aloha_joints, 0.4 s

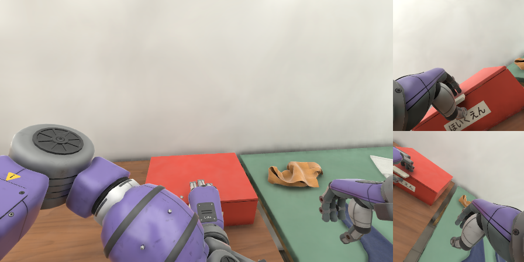R joints 138 71 -104 128 -115 63 -126, 491 -224 133, 0 0 -100, 98 17 0, 30, tips 15 24 124, 21 69 125, 4 69 125, -12 70 121. L joints 123 16 -121 121 9 -114 125, 541 42 93, 65 17 -74, -71 -18 -68, 37, tips 15 -20 124, 21 -73 125, 4 -73 126, -13 -74 121. Torso joints 330. Base. Head 9 26. Camera 203 14 462, 89 14 -44, 15 -99 0
[2.152, 0.281, -2.108, 2.108, 0.160, -1.981, 2.175, 0.39, 0.015, -0.020, 0.124, 0.021, -0.073, 0.125, 0.004, -0.073, 0.126, -0.013, -0.074, 0.121, 2.403, 1.247, -1.808, 2.237, -2.009, 1.102, -2.204, 0.31, 0.015, 0.024, 0.124, 0.021, 0.069, 0.125, 0.004, 0.069, 0.125, -0.012, 0.070, 0.121, 0.330, 0.000, 0.000, 0.000, 0.151, 0.451]

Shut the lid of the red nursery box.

[2.162, 0.293, -2.092, 2.124, 0.175, -1.974, 2.163, 0.35, 0.015, -0.021, 0.124, 0.021, -0.073, 0.125, 0.004, -0.066, 0.124, -0.013, -0.074, 0.121, 2.403, 1.247, -1.808, 2.237, -2.009, 1.102, -2.204, 0.32, 0.015, 0.024, 0.124, 0.021, 0.070, 0.126, 0.004, 0.069, 0.125, -0.012, 0.070, 0.121, 0.330, 0.000, 0.000, 0.000, 0.151, 0.451]
